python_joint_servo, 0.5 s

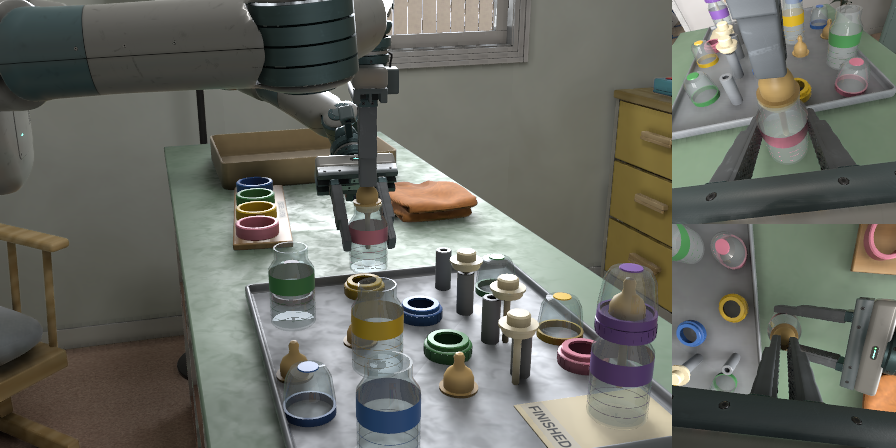R joints 93 34 -87 101 93 -95 -99, 608 -160 147, 0 -1 -100, 24 97 -1, 11. L joints 79 18 -101 83 138 -33 111, 608 -164 50, -13 -86 -50, -99 14 0, 56. Torso joints 614. Base. Camera 260 -1221 442, 26 91 -31, 96 -28 -2
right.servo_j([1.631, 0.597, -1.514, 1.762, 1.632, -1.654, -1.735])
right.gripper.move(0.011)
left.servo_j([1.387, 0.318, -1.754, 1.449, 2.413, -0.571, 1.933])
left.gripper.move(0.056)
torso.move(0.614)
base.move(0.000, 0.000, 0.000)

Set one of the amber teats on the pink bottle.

right.servo_j([1.660, 0.600, -1.497, 1.749, 1.662, -1.683, -1.725])
right.gripper.move(0.030)
left.servo_j([1.387, 0.319, -1.754, 1.449, 2.413, -0.570, 1.933])
left.gripper.move(0.050)
